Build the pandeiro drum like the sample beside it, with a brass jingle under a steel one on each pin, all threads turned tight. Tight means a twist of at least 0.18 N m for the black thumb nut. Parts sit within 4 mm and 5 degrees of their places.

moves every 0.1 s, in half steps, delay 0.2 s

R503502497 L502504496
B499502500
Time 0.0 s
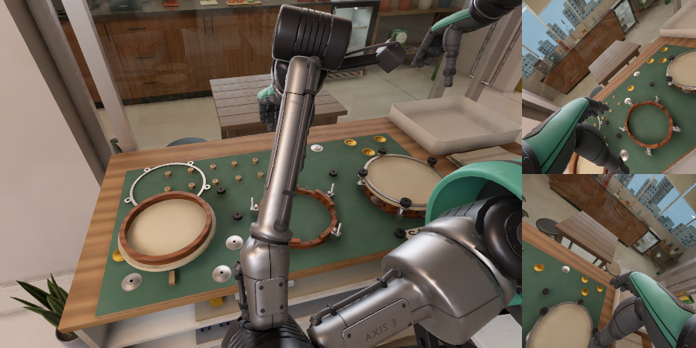C541 R595556401500600502489498599096t515488623i521606624m504606625r487607622l472604602e680532364 L513568346499600501510501401096t515512623i521394624m504394625r487393622l472396602e502582260

B497507502
B495514503
R495500491 B494521505
L493500493 B492528506
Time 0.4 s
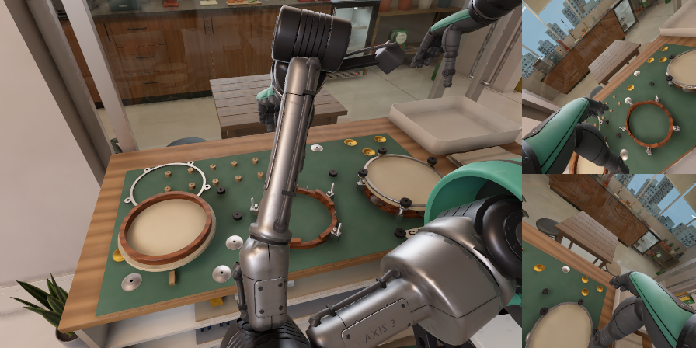C541 R593556400499600501489499599096t515488623i521606624m504606625r487607622l472604602e678532364 L511568345499600501511501401096t515512623i521394624m504394625r487393622l472396602e500582258

B490534507
B488539508
B488544509
B487548510
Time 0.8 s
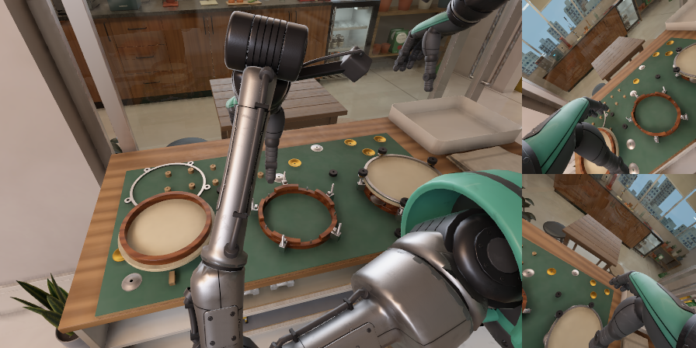C541 R578556394499600501487499599096t515488623i521606624m504606625r487607622l472604602e664532359 L497568337499600501513501401096t515512623i521394624m504394625r487393622l472396602e488582250

B486550511
B484552511
B484553512
B484554511
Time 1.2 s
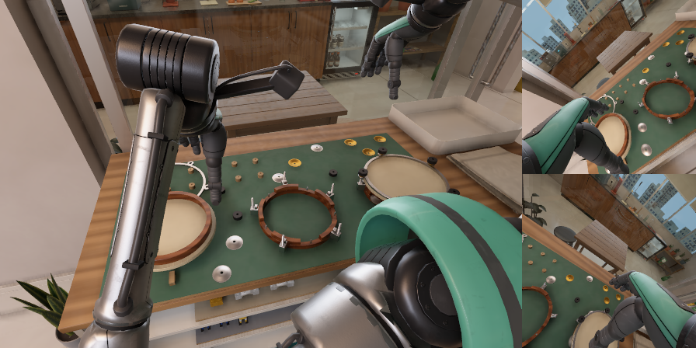C541 R555556384499600501484499599096t515488623i521606624m504606625r487607622l472604602e642532352 L475568325499600501516501401096t515512623i521394624m504394625r487393622l472396602e470582238

B485552511
B485550510
B486547510
B487543510
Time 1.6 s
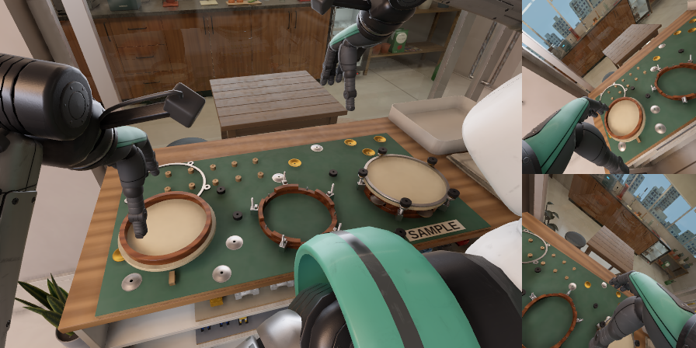C541 R534556374499600501481499598096t515488623i521606624m504606625r487607622l472604602e625532346 L456568313499600501518501402096t515512623i521394624m504394625r487393622l472396602e455582228

B489538509
B491532507
B493526505
B494520504
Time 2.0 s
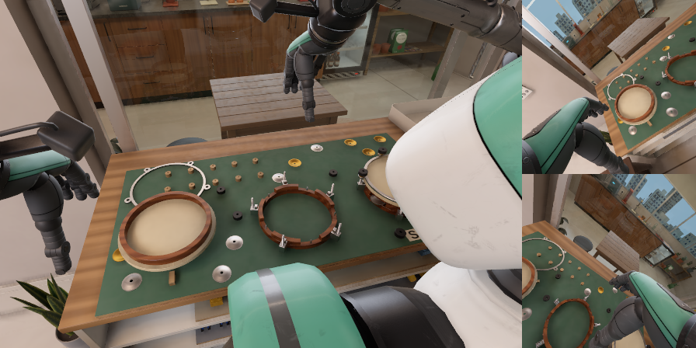C541 R513556364500600501479499598096t515488623i521606624m504606625r487607622l472604602e603532338 L437568301499600501521501402096t515512623i521394624m504394625r487393622l472396602e437582214

B496513503
hold
hold
hold
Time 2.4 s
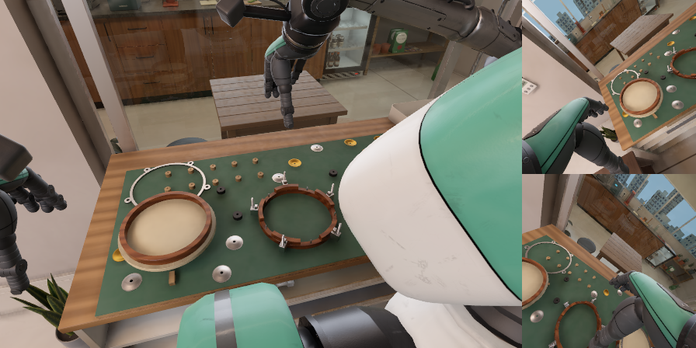C541 R507556361500600501478499597096t515488623i521606624m504606625r487607622l472604602e597532335 L431568297499600501522501402096t515512623i521394624m504394625r487393622l472396602e432582210

hold
hold
hold
R503508497e486534518 L500510497500500500500e481494533
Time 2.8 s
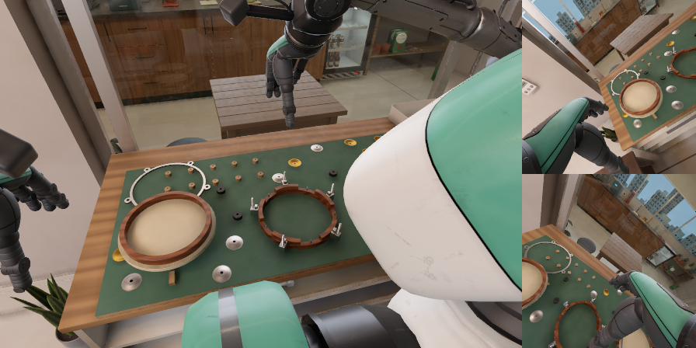C541 R508556361499600501478499598096t515488623i521606624m504606625r487607622l472604602e597532335 L432568297499600501522501402096t515512623i521394624m504394625r487393622l472396602e432582210

R504524502e475576535 L503524500e473524554
R501546504e463616549 L503542503497500500500e469554573
R497562503e457634551 L498554504e471568576
R497558500e459624542 L499554501e479564567
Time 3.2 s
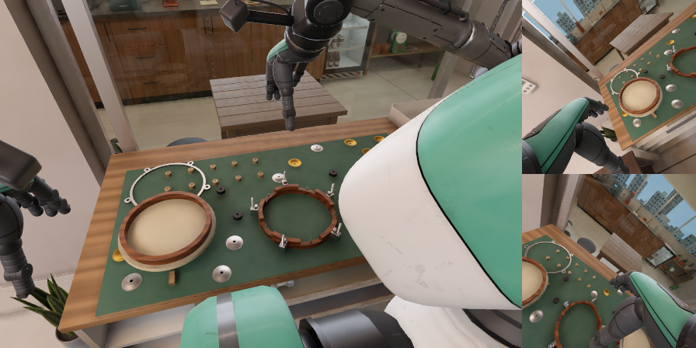C541 R508561362499600501478499597096t515488623i521606624m504606625r487607622l472604602e594543340 L433573297499600500522500402096t515512623i521394624m504394625r487393622l472396602e430590216

R499544493e466600531 L502542496e481548551
R502534490e473582524 L503534492e481542551
R502530490e483562520 L503530492e480538550
R502522493e489544515 L502522493503502500500e481528541
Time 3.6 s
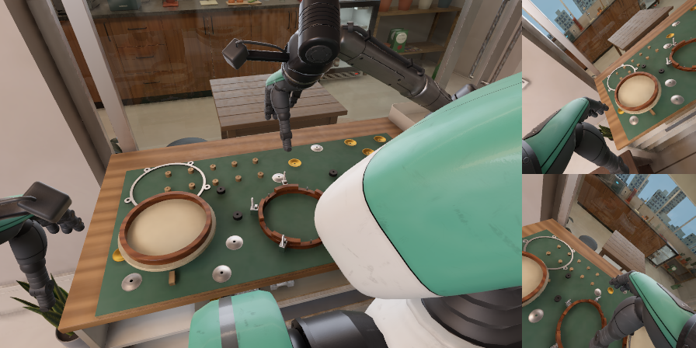C541 R507570362499600501478499598096t515488623i521606624m504606625r487607622l472604602e589560345 L432581298499600499522500403096t515512623i521394624m504394625r487393622l472396602e428603224

R500504492 L502506493
hold
R505494490501502499500
R507504493
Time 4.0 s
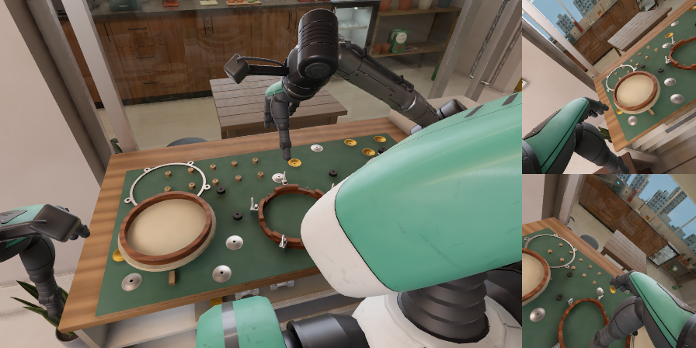C541 R507572362499600501477499597096t515488623i521606624m504606625r487607622l472604602e586566348 L432584298498600502521502402096t515512623i521394624m504394625r487393622l472396602e426611232

hold
hold
Lm500503500
Li498500500m500520498r500513502l500503502
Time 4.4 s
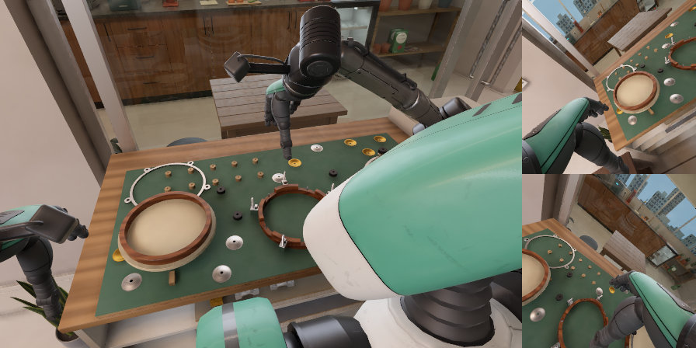C541 R507573361499600502478498597096t515488623i521606624m504606625r487607622l472604602e586566348 L432584298498600502521502402096t515512623i521394624m504394625r487393622l472396602e426611231

Li496500500m500547483r500540494l502524507
Li495500500m502556459r502561468l506556494
Lm502540454r503551450l507561465
Li498500500m502516467r502525452l504538454
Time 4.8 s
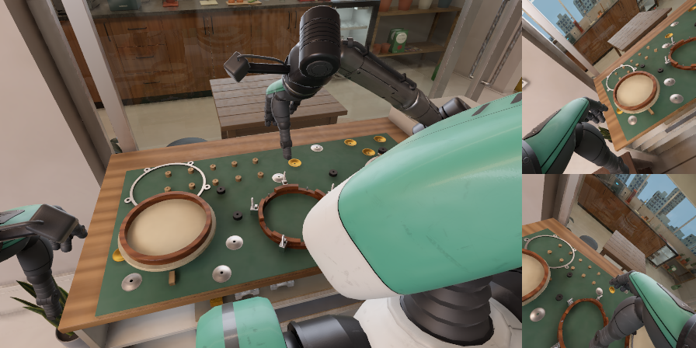C541 R508572361499600502478498597096t515488623i521606624m504606625r487607622l472604602e586566348 L432584298498600502522502402080t515512623i517394624m504441608r487435614l474423609e426611231

Lr501505474l502510464
Lm500500496l500500488
Ll501500498
Rm500497500 Lr500500499l501500498
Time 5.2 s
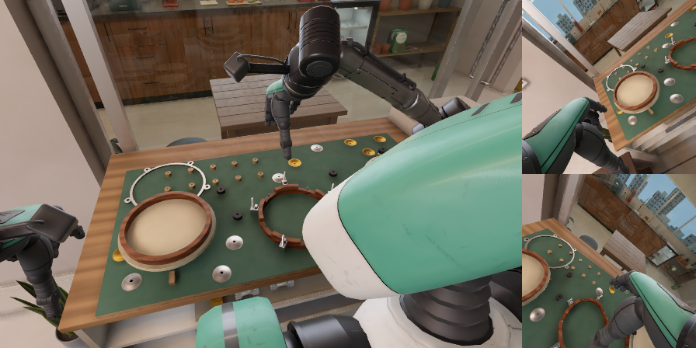C541 R508572361499600502478498597096t515488623i521606624m504606625r487607622l472604602e586566348 L432584298498600502522502402072t515512623i516395624m506457575r490460568l478462563e426611231

Ri498500500m500480498r500487501l500497502 Ll500499497
Ri496500500m500453483r500460494l502476507
Ri495500500m502444459r502439468l506444494
Rm502460454r503449451l507439465
Ri498500500m502484467r502475453l504462454
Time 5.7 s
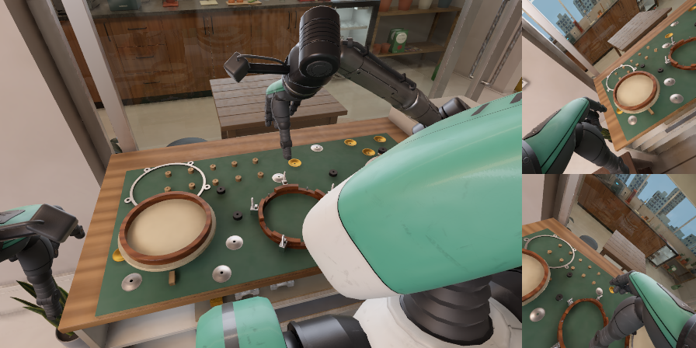C541 R508573361499600502478498598085t515488623i518605624m504571616r487578620l473589608e586566348 L432584298499600502522502402072t515512623i516394624m506456575r490460566l478461560e426611231

Rr501495474l501490464
Rm500500496r500500490l500500488
Rr500500498
Rr500500499l501500498 Le495478494
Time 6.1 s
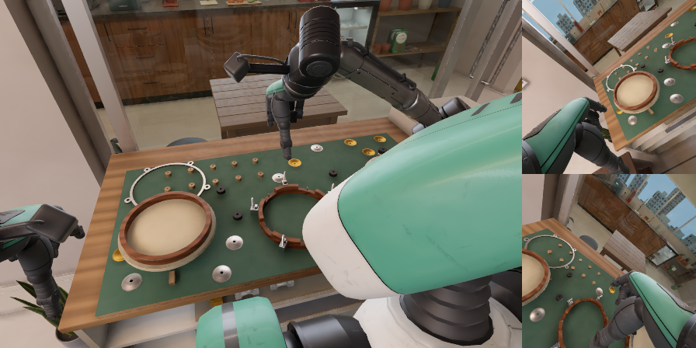C541 R508573361499600502478498598071t515488623i516605624m506543575r490540568l478538563e586566348 L432584298499600502522502402072t515512623i516394624m506456575r490460566l478461560e426611231

Rl501500498 Le498470480
Le500466473
Rl500501499 Le500466476
Le501464475
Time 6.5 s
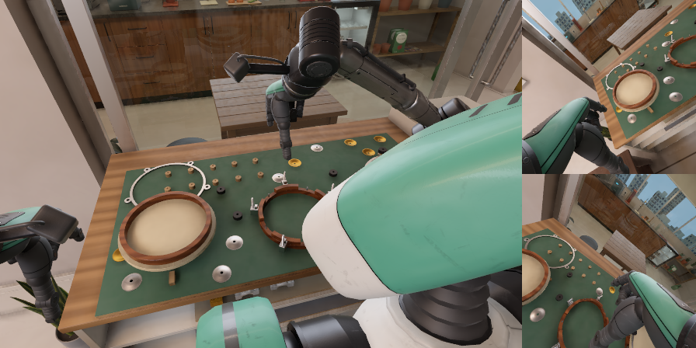C541 R507573361499600501478498597072t515488623i516605624m506544575r490540566l479538561e586567348 L432585297499600500522500402072t515512623i516394624m506456575r490460566l478461560e426610229

Le501464477
Le503458476
Le503456479
L500500494e503456479
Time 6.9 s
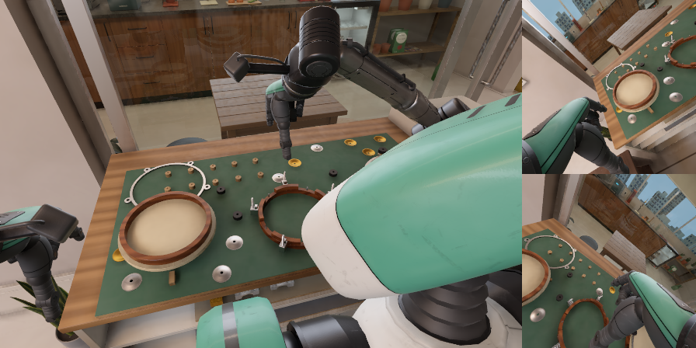C541 R507572361499600502478498597072t515488623i516605624m506544575r490540566l478539560e586567348 L432585297499600500521501402072t515512623i516394624m506456575r490460566l478461560e429605220

Le501458483
Re501510504 Le502454485
L500498497e505448482
L502500496500498500500e505446485
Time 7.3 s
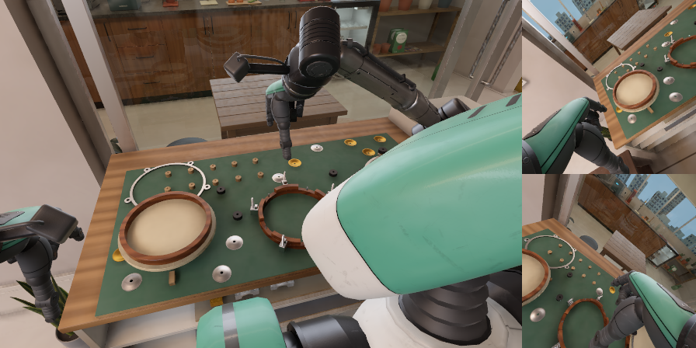C541 R507572361499600501478498597072t515488623i516605624m506544575r490540566l478539560e586566348 L432585297499600500521501402072t515512623i516394624m506456575r490460566l478461560e433600213

Le505446488
L499500496e506446489
Le497456503
hold
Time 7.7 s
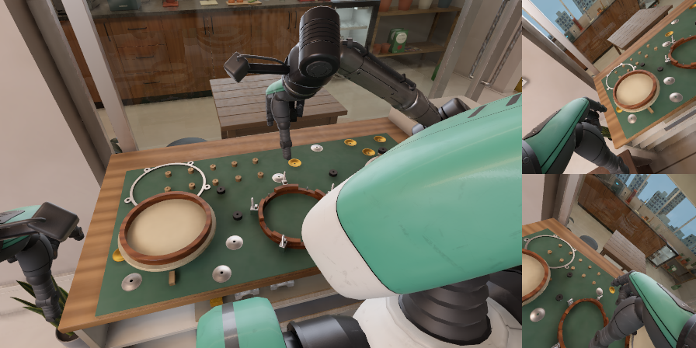C541 R507573361499600502478498597072t515488623i516605624m506544575r490540566l478539560e586567348 L433585297499600500522501402072t515512623i516394624m506456575r490460566l478461560e437594207

hold
hold
hold
hold
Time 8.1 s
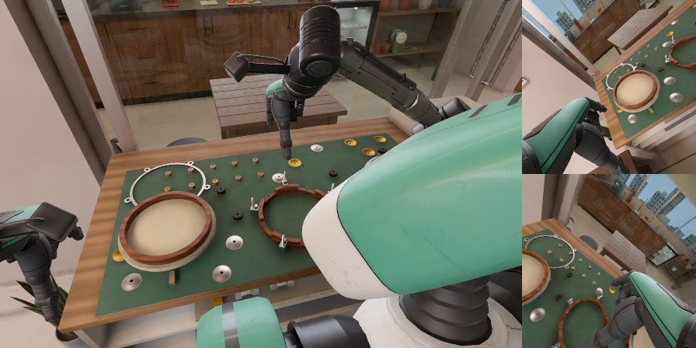C541 R507572361499600502478498597072t515488623i516605624m506544575r490540566l478539560e586567348 L432585297499600500522501402072t515512623i516394624m506456575r490460566l478461560e440591203

Re511496501
Re527476495
Re535458488
R499502496e537446481
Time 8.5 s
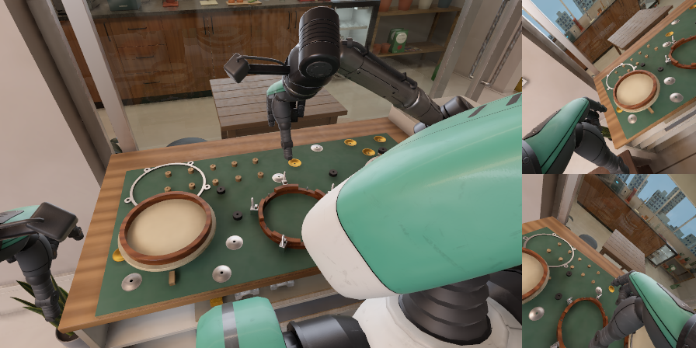C541 R508573361500600501479499598072t515488623i516605624m506544575r490540566l478539560e587566347 L432585297499600500522501402072t515512623i516394624m506456575r490460566l478461560e440591203

Re535446477
Re526452475
R500502497e518460476
Re508480488
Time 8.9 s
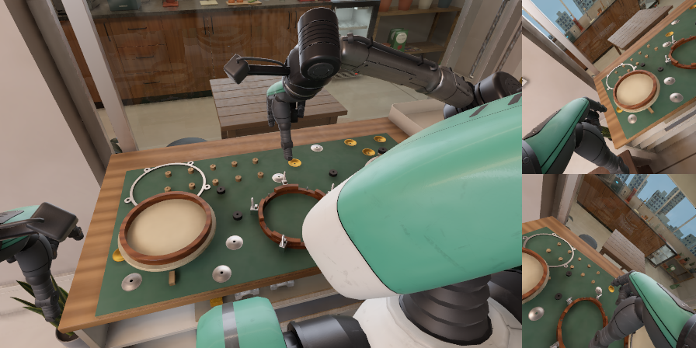C541 R508573361500600502478498598072t515488623i516606624m506544575r490540566l478539560e594554343 L432585297499600500522501402072t515512623i516394624m506456575r490460566l478461560e440591203

hold
hold
hold
hold
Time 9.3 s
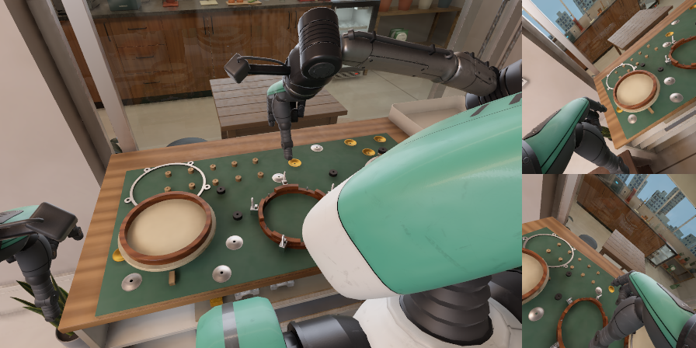C541 R508573361499600502478498598072t515488623i516606624m506544575r490540566l478539560e598546338 L432585297499600500522501402072t515512623i516394624m506456575r490460566l478461560e440591203

R500500494
hold
hold
hold
hold
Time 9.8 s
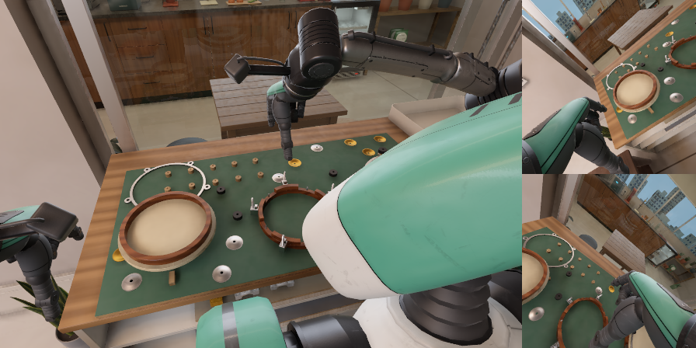C541 R508573361499600502478498598072t515488623i516606624m506544575r490540566l478539560e598546338 L432585297499600500522501402072t515512623i516394624m506456575r490460566l478461560e440591203

R515512514t500505501i500496501 L492518509501500499500t500495501i500504501e471490534
R531526534t500510501i500490501 L482538524502498496500t500490502i500510502e465502539
R549542558t500512501i500489501 L470560545502496493500t500488501i500511501e457514549
R559548573t500511500i500487497 L464570556503494492500t500489500i500513497e454518557
R565554579t500511494i500487488 L461580561503494492500t500490495i500511492e454518562
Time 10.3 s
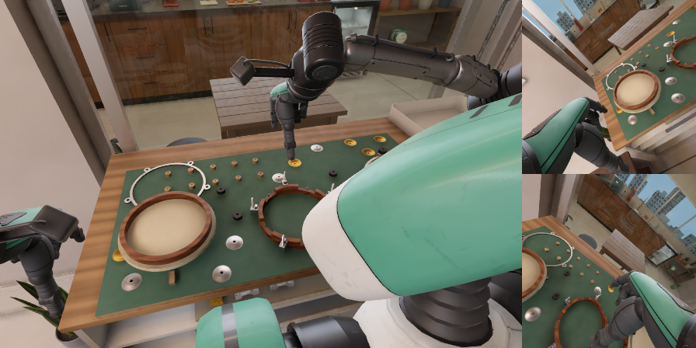C541 R512576366499600502478498598061t515495624i516598625m506544575r490540566l478539560e603550341 L430589301501600501523501403062t515505625i516402625m506456575r490460566l478461560e438594205

R565552579499500499500t500512487i500487484 L461580561503496492500t500489488i500512485e455518561
R565554579t501512489i500494495e519538518 L459582563503496492500t501488486i500506492e456518565
R565554579t500506497i500497501m500500498r500500498l500500498e539552516 L459582563503494492500t500494498i500503501m500500499r500500499l501500499e458512567
R566554580500500503500t500501495i500499496m501500500r500501500l500500499e534558518 L459584563503494492500t499500497i499501497r500499500l501500500
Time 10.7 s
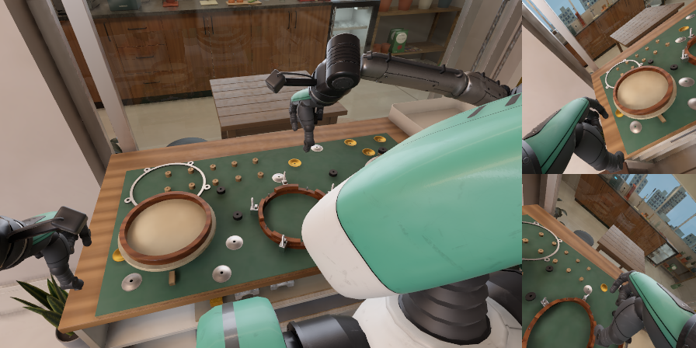C541 R524586383500600501478499598036t516511616i516580612m506544575r490540566l478539560e616558343 L423605314508600503526501403038t516490617i516419614m506456575r490460566l478461560e433601212

R568552579t499501497i500499498e530558516 L459580563503494492500t499500497i499500499r500499500
R568554579t500505496i500497499m500500498r500500499l501500499e519546512 L461582561503494492500t500495494i500504497m500500499r500500499l500500499
R565556579t500500497i500501499m499500500r500499500l501500501 L461580559505494490500t500500497i500500497m500500501r500501500l499500500
R563552580500500500500t500501500i500498498m500500499r500500499l501500500 L467568550503496492500t500501501i500500499l500500499e466482567
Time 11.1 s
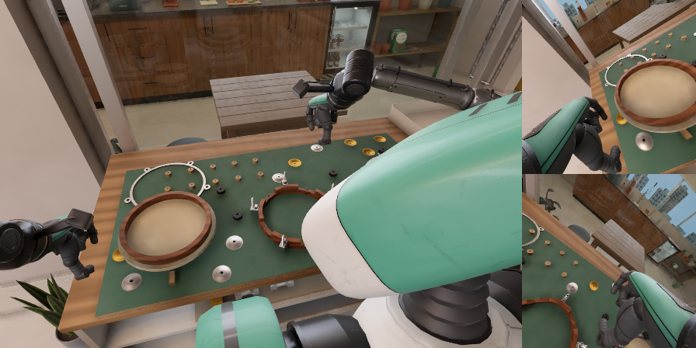C541 R538597400499600501478499598031t515515611i516579611m507544574r490541566l478539559e626567344 L415621328514599504530500404033t515486612i515420613m506456574r490459566l479461560e429601219

R563552577t500497498i500502497m500500501r500500501l500500501 L475550535503496495500t500498501i501503499m500500499r500500499l500500499
R566552578t500500499i500499499 L486524518t500501501i500499500m501500500r500499500l501500500
R566554578t500504499i500496499m500500498r500500498l500500498 L496510504t500497499i500503498m500500499r500499499
R565554579t500500499i500501499m500500501r500500501l501500500 Lt500495499i500505498m500500497r500500497l501499498
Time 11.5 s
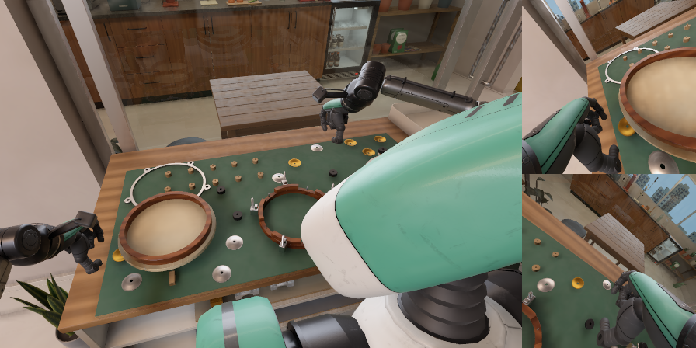C541 R550608417500600500478500598030t515516609i516578610m506544573r490540566l479539559e631573344 L409633338520598506532500405030t515484611i516422611m506456574r490460565l478461559e426601224

R565554579i500502499r500500501l500500501 Lt500493498i501507498r500500497l501500497
R565554579500502500500l500500501e457532524 Lt500503500i500497500m500500501r500500502l500500501
R565552576 Lt501504497i500495498m500500503r500500502l500500502
R564550575500500500500 Lt500505498i499494499r500500502l500500502
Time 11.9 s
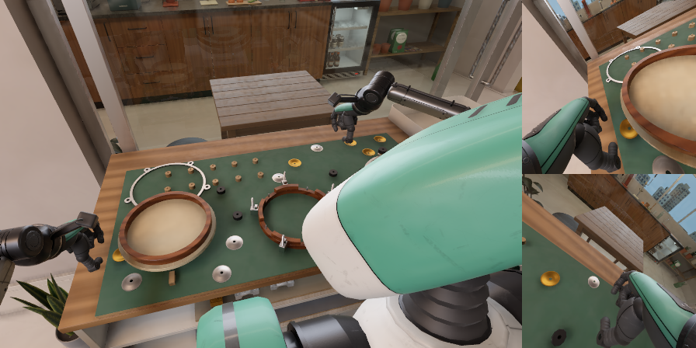C541 R564619433500600500478500598030t515516608i516578609m506544574r490540566l479539560e631579345 L408634338519598507532500405023t515479610i516428609m506456571r490460563l479461557e426601224

R561550572 Lt500502498r500500501l500500501
R545542556501498501500
R525530537
R509516513503498500500
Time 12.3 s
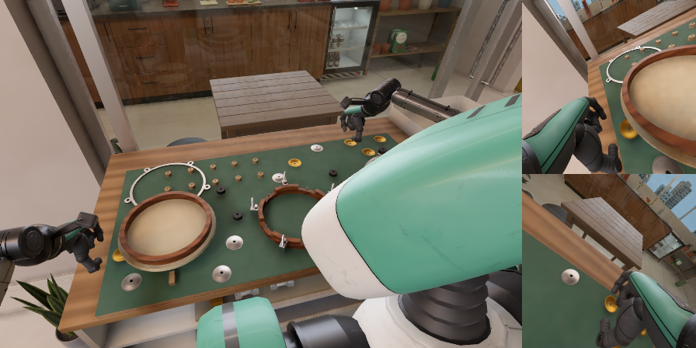C541 R577629450501600499478501598031t516516608i516579608m506544575r490540566l479539559e626584348 L408633338519598507533500405031t515485608i516421608m506456574r490460566l479461559e426601224

hold
hold
L502500496
R488498487500496500500
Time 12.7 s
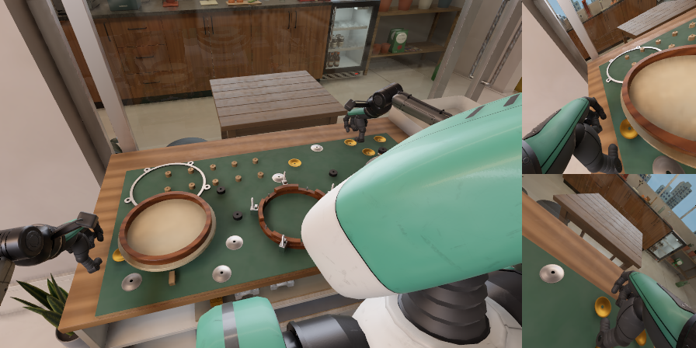C541 R580633454500600499478501598031t516516608i516579608m506544575r490540566l479539559e623586349 L408634338519598507533500405031t516485607i516421608m506456574r490460566l479461560e426601224

hold
hold
hold
hold
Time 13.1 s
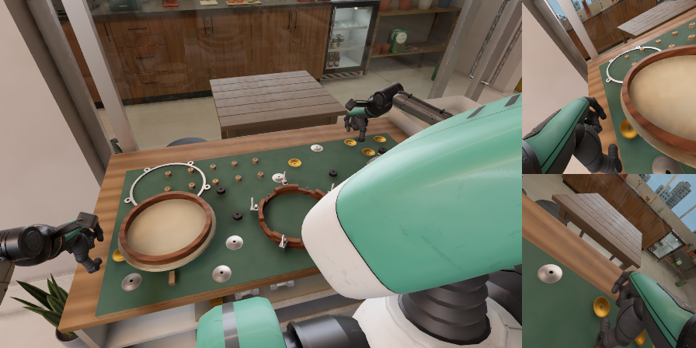C541 R580632455500600499478501598031t516516608i516579608m506544575r490540566l479539559e623586349 L408633338519598507533500405031t516485607i516421608m506456574r490460566l479461560e426601224

hold
R490498482 L503500495
hold
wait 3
L515510502
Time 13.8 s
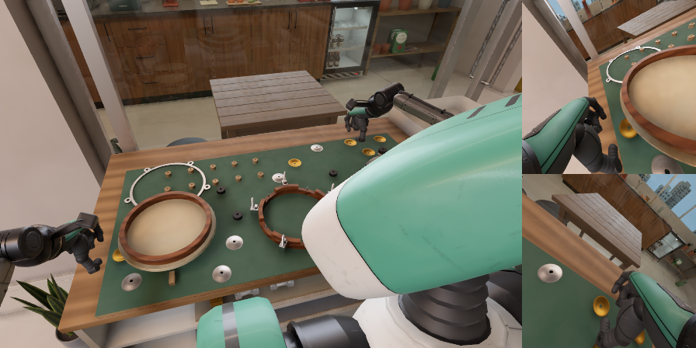C541 R581632454500600499479501598031t516516608i516579608m506544575r490540566l479539559e624586349 L409633338519598507533500405031t516485607i516421608m506456574r490460566l479461560e426601224

L531520507
L541528509
L539528508
L531528507
L520524504t501498499i501503499
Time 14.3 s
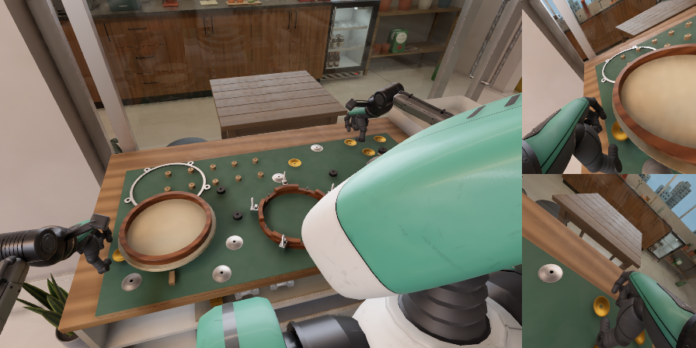C541 R581632454500600499479501598031t516516608i516579608m506544575r490540566l479539559e624586349 L414637340519598507533500405031t516485607i516421608m506456574r490460566l479461560e426601224

L510516499t501496499i501505500
Li501505500
Lt500495500i500505500
L500500497t500496500i500505500
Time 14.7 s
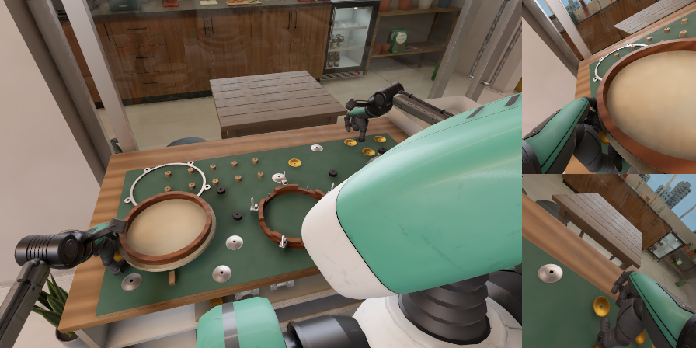C541 R580632454500600499479501598031t516516608i516579608m506544575r490540566l479539559e624586349 L418641341519598507533500405028t516483607i516424608m506456574r490460566l479461560e426601225

Li500505500
Lt500501499i500501499
Lt500498499i501503498m500500499r500500499l500500499
Lm500500497r500500497l500500497
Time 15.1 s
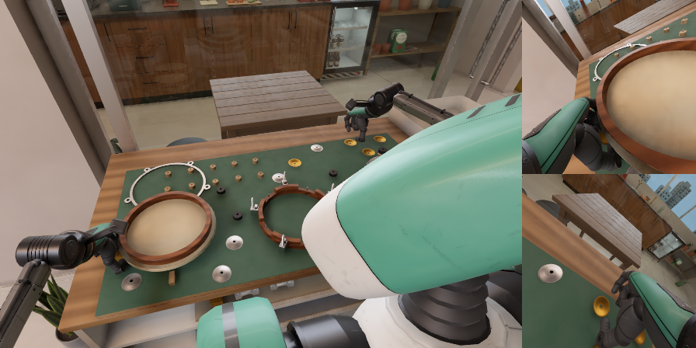C541 R581632454500600499478501598031t516516608i516579608m506544575r490540566l479539559e624586349 L418641341519598507533500405022t516480607i517429608m506456574r490460566l479461560e426601225

Lt500496499i500503499
Lt500496499i500505499m500500497r500500497
L495492494t500495499m500500497r500500497l501499498
L485482492i501506499m500500497l501499498
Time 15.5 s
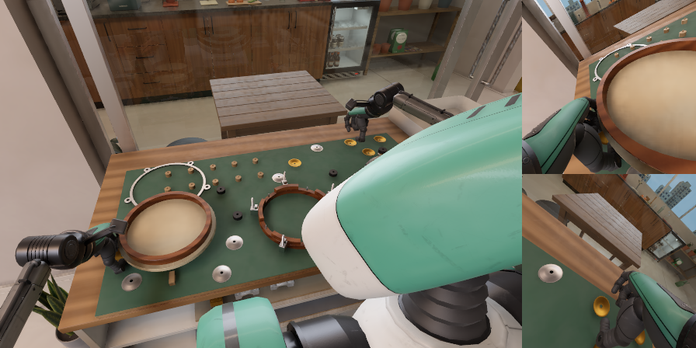C541 R581632454500600499478501598031t516516608i516579608m506544575r490540566l479539559e624586349 L418641341519598507533500405022t516479607i517429607m506456571r490460563l478461557e426601225

L472472487t501494498i501507498m500500497r500499497l501499498
L467464484t501493498i501508498m500500497l500500498
L472442487
L488422492500502500500t500491497i501509497m500500497r500499498l500500498
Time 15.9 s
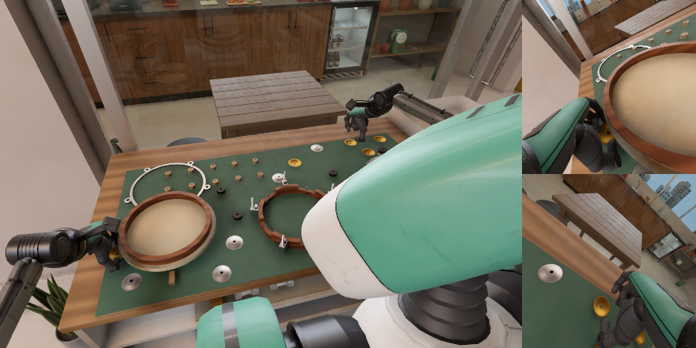C541 R581632454500600499479501598031t516516608i516579608m506544575r490540566l479539559e624586349 L414637340519598507533500405022t517479607i517429608m506456568r490459560l479460555e426602224

L513418499500508500500
L538428504501514501500
L570454510501524504500m500499498r499499498l500499499e477462547
L596480514502534506500e480460547
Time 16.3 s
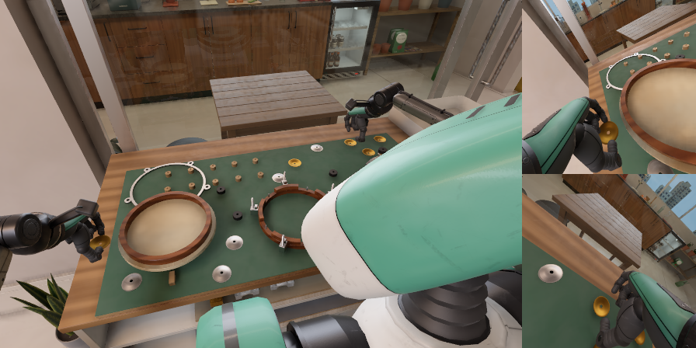C541 R581632454500600499479501598031t516516608i516579608m506544575r490540566l479539559e624586349 L413623339519598507530501404022t517479607i517429608m506456565r490458558l479460552e425601227

L609498518501540507500
L611500516502542506500
L611502516502542506500
L611500516502540506500
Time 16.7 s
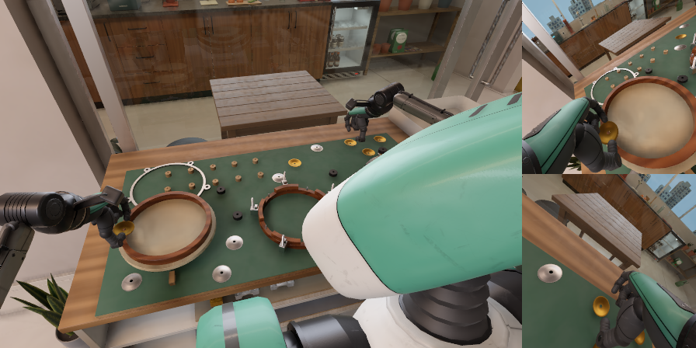C541 R581632454500600499479501598031t516516608i516579608m506544575r490540566l479539559e623585349 L431618342515599503507502400022t517479607i517429608m506455563r490458556l478459552e423597231

L611498516502540506500
L612498515502540506500
L611500516502540506500
L611500516502540506500
